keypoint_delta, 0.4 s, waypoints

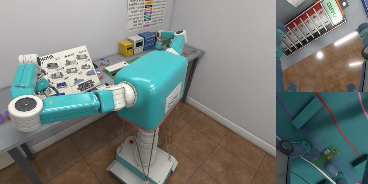R 243 711 1537, -1 100 0, -69 0 -72, 15, tips 0 -15 111, 95 0 109, 0 14 111, -95 0 110. L -455 574 638, 0 100 0, 57 0 82, 126, tips 0 73 123, 73 0 123, 0 -73 123, -73 0 123. Base. Camera 729, 3 62 79, 100 -6 0

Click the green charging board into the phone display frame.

R500515491498499498504499504t500499500i502500499m500499500r498500499 B500500500
